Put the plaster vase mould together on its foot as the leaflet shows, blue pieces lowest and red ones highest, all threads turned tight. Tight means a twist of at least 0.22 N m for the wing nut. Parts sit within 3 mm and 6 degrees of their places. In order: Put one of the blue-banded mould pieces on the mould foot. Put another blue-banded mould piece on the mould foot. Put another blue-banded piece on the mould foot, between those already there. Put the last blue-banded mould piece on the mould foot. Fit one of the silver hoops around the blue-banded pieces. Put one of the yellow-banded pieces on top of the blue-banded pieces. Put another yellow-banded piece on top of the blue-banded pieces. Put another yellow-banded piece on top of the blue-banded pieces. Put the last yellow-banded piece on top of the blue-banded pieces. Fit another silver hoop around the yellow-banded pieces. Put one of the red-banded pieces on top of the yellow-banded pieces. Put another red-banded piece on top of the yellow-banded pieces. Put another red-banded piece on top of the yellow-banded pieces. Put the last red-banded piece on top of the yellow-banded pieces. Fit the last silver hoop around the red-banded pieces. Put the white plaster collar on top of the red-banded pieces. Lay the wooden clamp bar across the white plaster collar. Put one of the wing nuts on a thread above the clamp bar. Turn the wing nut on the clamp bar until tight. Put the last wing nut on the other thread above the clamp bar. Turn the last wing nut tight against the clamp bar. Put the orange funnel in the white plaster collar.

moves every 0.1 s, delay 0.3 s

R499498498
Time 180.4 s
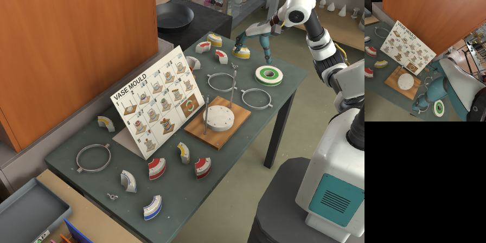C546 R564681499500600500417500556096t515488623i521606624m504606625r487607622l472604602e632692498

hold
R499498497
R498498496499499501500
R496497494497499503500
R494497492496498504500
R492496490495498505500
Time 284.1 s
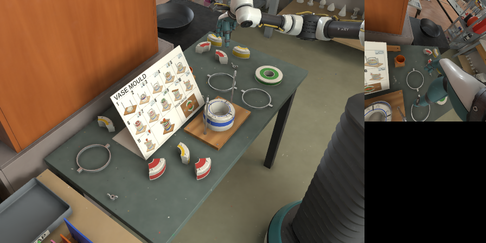C546 R547711570497599484478514596088t515495625i523598625m506598625r490540566l479539560e630690556

B476465510
B477466510
B477466510
B478468509
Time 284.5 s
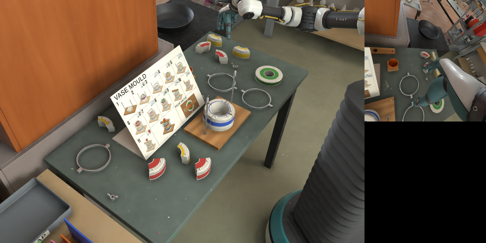C546 R549711585497599484475515596088t515495625i523598625m506598625r490540566l479539560e633690576

B479469509
B480471508
B481472508
B482474507
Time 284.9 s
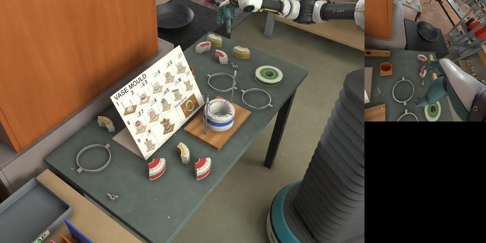C546 R550711596497599484472515595088t515495625i523598625m506598625r490540566l479539560e634690587

B483475507
B484477507
B485478506
B486481505
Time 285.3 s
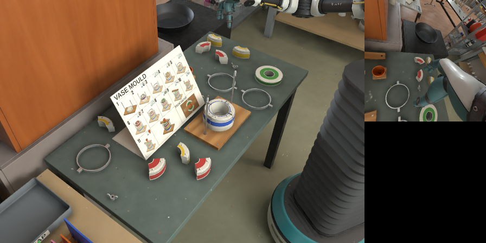C546 R551711607498599484470515594088t515495625i523598625m506598625r490540566l479539560e635690602

B488483505
B490485505
B491486504
B492489503
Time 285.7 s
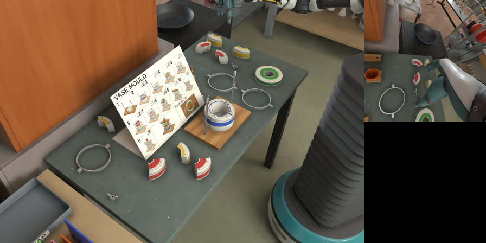C546 R552711614498599484469515594088t515495625i523598625m506598625r490540566l479539560e636690611

B494491502
B496494502
B497496501
hold
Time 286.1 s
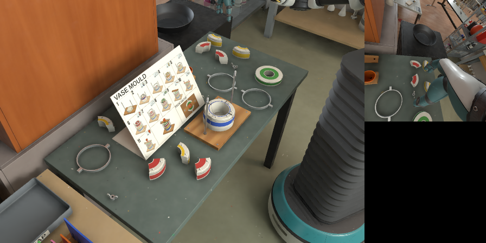C546 R552711618498599484468515594088t515495625i523598625m506598625r490540566l479539560e636690615

hold
hold
hold
hold
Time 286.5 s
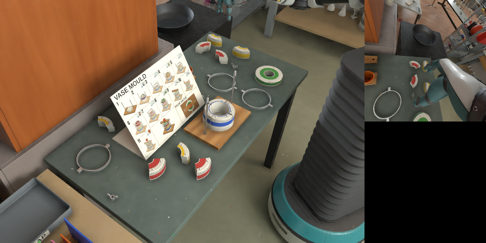C546 R552711619498599484467515593088t515495625i523598625m506598625r490540566l479539560e636690617

R501507495501494500500
R501517490501488500500
R502531483502479500500
R502541478503471501500
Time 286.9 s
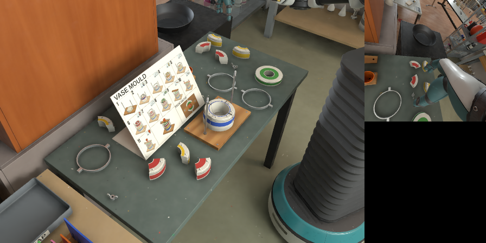C546 R552712619499599484465514593088t515495625i523598625m506598625r490540566l479539560e636690617

R502548474504467501500
R501550473504466501500
R501551473503466502500
R501551473503465503500
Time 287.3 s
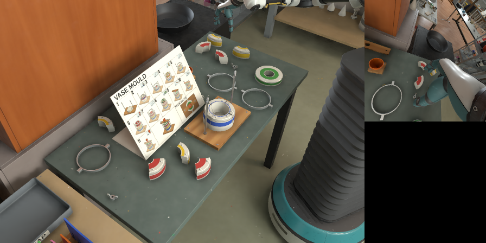C546 R553727611503599489435510575088t515495625i523598625m506598625r490540566l479539560e644691622

R502550474503466503500
R502550474503467503500
R502548476503468503500
R502544477502471503500
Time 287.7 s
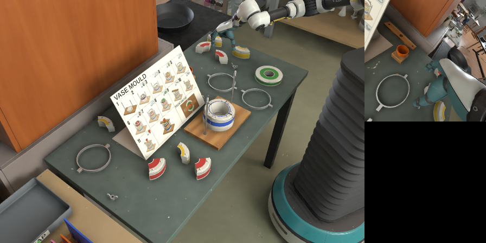C546 R553746602504600495410506542088t515495625i523598625m506598625r490540566l479539560e650699620

R502537480501475503500
R501529484500480503500
R501516491500488502500
R501505496500495501500
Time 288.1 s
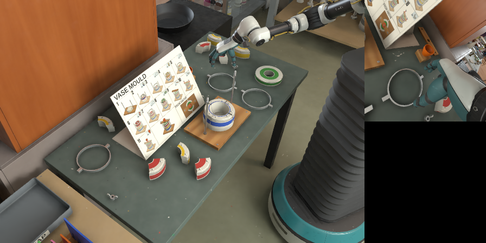C546 R553765593502600499400502501088t515495625i523598625m506598625r490540566l479539560e655712612

hold
hold
hold
R500511500
